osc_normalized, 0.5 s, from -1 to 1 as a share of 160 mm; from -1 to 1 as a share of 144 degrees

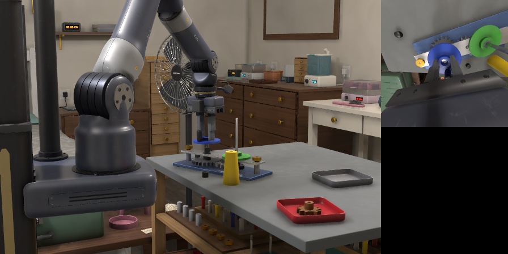R 413 279 100, 2 -2 -100, 49 -87 3, 29. Base. Camera -139 -1289 389, 30 94 -16, 95 -30 -1

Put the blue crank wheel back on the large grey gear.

[-0.006, 0.010, -0.111, -0.026, -0.013, 0.000, 1.00, 0.000, 0.000, 0.000]
